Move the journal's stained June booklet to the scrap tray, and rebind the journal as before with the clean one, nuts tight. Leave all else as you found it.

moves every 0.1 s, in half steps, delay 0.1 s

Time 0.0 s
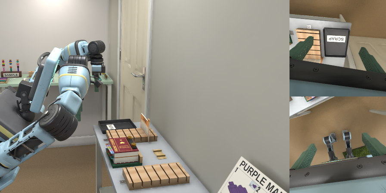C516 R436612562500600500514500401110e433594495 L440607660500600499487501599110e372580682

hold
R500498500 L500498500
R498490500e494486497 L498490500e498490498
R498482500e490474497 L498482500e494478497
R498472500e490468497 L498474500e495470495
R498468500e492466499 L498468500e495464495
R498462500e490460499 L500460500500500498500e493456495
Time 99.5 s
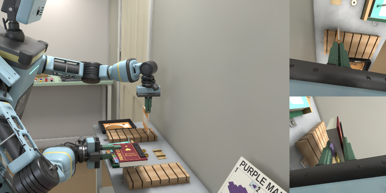C516 R482637536596501527501400500023e429618446 L509625620503600496401502488002e435584648

L481488490495536491500
L481490490497538490500
L481494490499536490500
L483494492500536488500
L483498492501536488500
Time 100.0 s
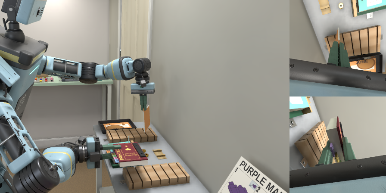C516 R483636536596501527501400500023e429618446 L504621617509599490403511522002e430586654

L483498492502534486500
L483500492502534484500
L483502492502534484500
L483502492504534484500
L483502492504534482500
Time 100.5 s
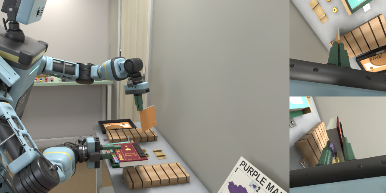C516 R483636536596501527501400500023e429618446 L499621615519597487418523552002e425589661

L485502492504532480500e473502525
L485504492506532481500e473500525
L483506492506532481500
L483508492506532481500
L485504492509530479500
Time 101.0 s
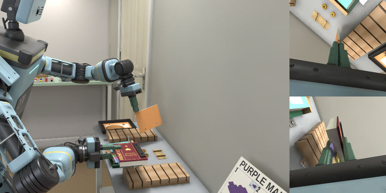C516 R483637536596501527501400500023e429618446 L495622613532594484443532576002e417590667

L485506492509530479500
L483508490509530479500
L483508492511528479500
L483510492511528477500
L485508490511528477500
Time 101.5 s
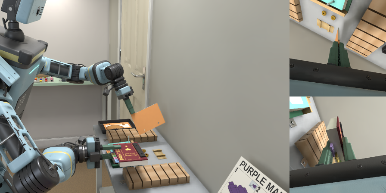C516 R483636536596501527501400500023e429618446 L490624611545587481474533591002e410592673

L485508490513528477500
L485508490515526478500
L483512490517526478500
L483510490517526476500
L483510490517524476500
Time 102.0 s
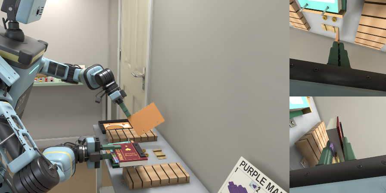C516 R483636536596501527501400500023e429618446 L486627608558579479504523597002e403594677

L483510490519522476500
L483510490521520476500
L483510488521520476500
L483512488523518477500e487506504
L483512488523518475500
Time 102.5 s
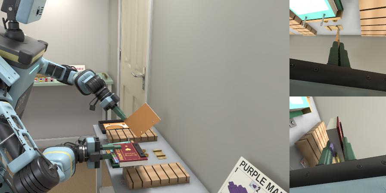C516 R483636536596501527501400500023e429618446 L482629605570568479528501596002e397596679

L485510488525516475500
L485510488527514477500
L483512488527512477500
L483512488529510477500
L483510488529508477500
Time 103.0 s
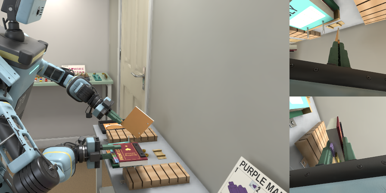C516 R483636536596501527501400500023e429618446 L478633602582555484538470588002e394600678

L486510486531506478500
L486510486531506478500
L486508486531504480500
L486508486533502480500e509526479
L486508486535500480500
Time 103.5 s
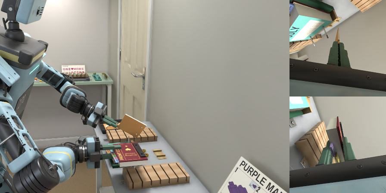C516 R483636536596501527501400500023e429618446 L474635598591541493533440573002e393608674

L486508486532498482500
L486508486532496482500
L486506484534496482500
L486506484534494484500
L486506484534492486500e517526464
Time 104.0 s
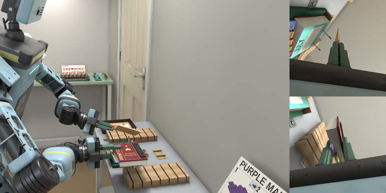C516 R483636536596501527501400500023e429618446 L470637595597525505519415549002e396616666

L486506484536492488500
L488504484536490488500
L486504482534490488500
L486502482533490490500
L488502484531490492500
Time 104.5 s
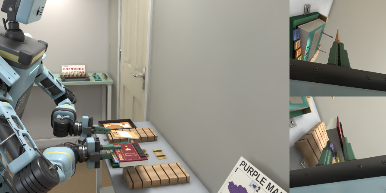C516 R483636536596501527501400500023e429618446 L466639590598510520506402520002e399623655

L492502487525492493500
L493502491517494494500
hold
L498500500
hold
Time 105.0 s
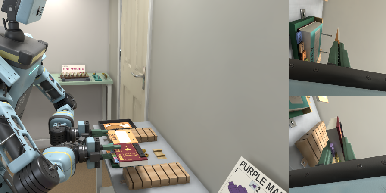C516 R483636536596501527501400500023e429618446 L464639587596500527500400500002e401627649

hold
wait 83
L500502500
L500506502
L500508502
L500510502
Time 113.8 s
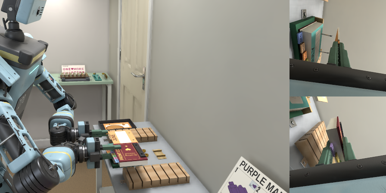C516 R483636536596501527501400500023e429618446 L464640588596500527500400501002e400627649

L500510502
L500510502
L500510502
L500510500
L500510500
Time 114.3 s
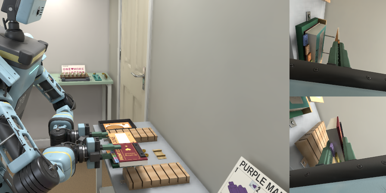C516 R483636536596501527501400500023e429618446 L464643588596500527500400501002e400628649

L498510500
L498512500
L500512500
L500512500
L500510500
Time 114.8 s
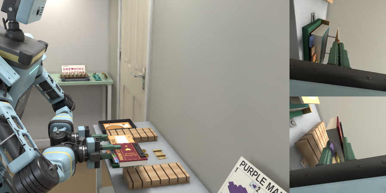C516 R483636536596501527501400500023e429618446 L464646588596500527500400501002e399629648

L500510500
L500510500
L500512500
L500512500
L500510500
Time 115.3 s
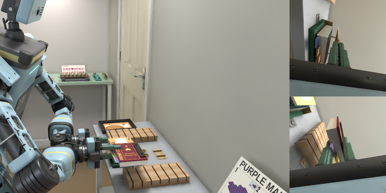C516 R483636536596501527501400500023e429618446 L464649588596500527500400501002e398629647

L500510500
L498510500
L498510500
L500510500
L500510500
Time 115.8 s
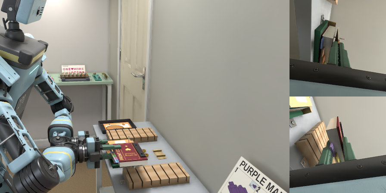C516 R483636536596501527501400500023e429618446 L464652588596500527500400501002e397630647

L500508500
hold
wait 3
L502500500
L504500500
hold
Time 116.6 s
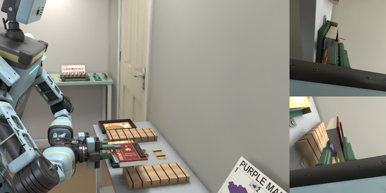C516 R483636536596501527501400500023e429618446 L464653588596500527500400501002e397631646

L504498500
L506500501
L506500503
hold
hold
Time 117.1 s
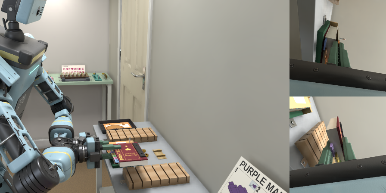C516 R483636536596501527501400500023e429618446 L465653588596500527500400501002e397630646

L500500500
L498502500
L496504500
L496506500
L496504498
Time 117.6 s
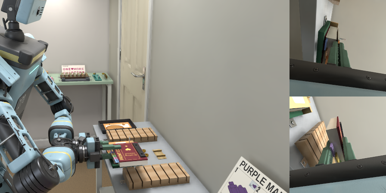C516 R483636536596501527501400500023e429618446 L464654588596500527500400501002e397630646

hold
hold
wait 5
L500500500500500500510
L500500500500500500509
hold
